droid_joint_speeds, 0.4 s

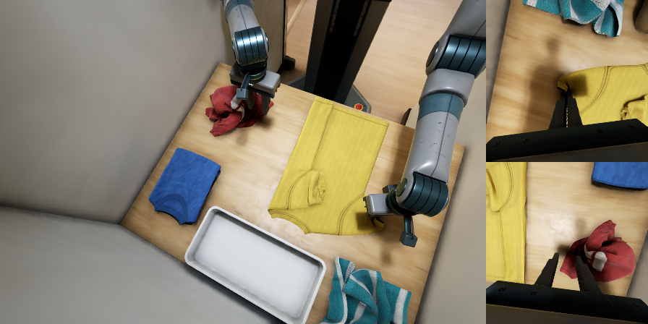R joints 0 15 -21 120 16 -113 37, 392 -195 97, 0 1 -100, -15 -99 -1, 41. L joints 22 2 -7 73 5 -94 26, 599 216 14, 0 0 -100, 33 -94 0, 4. Torso joints 931. Camera 789 -23 812, -27 -21 -94, -31 94 -12

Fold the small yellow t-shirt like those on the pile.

[0.00, 0.00, 0.00, 0.00, 0.00, 0.00, 0.00, 0.68, 0.01, -0.01, 0.00, -0.01, -0.01, 0.01, 0.01, 0.99, 0.000]
